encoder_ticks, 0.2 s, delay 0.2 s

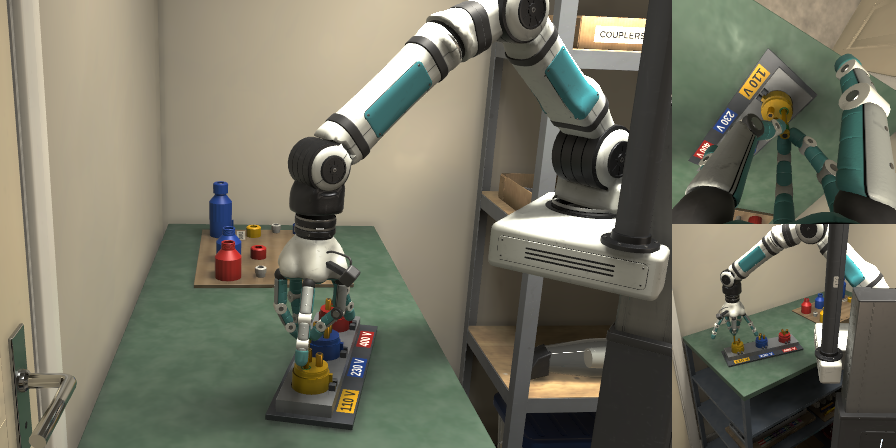R joints -66 40 89 0 49 55, 305 555 126, 1 3 -100, 98 20 2, 6, tips 0 -10 145, 89 -29 145, 7 9 146, -6 9 146, -93 -31 144. Torso joints 728. Base. Camera -265 1391 581, 51 -81 -27, -84 -55 4
1296,2499,3062,2049,2607,2669,6,0,-10,145,89,-29,145,7,9,146,-6,9,146,-93,-31,144,728,0,0,2048

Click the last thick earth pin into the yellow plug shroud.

1296,2532,3062,2049,2575,2669,29,0,22,117,89,-29,146,-13,-19,116,13,-18,119,-93,-31,144,728,0,0,2048
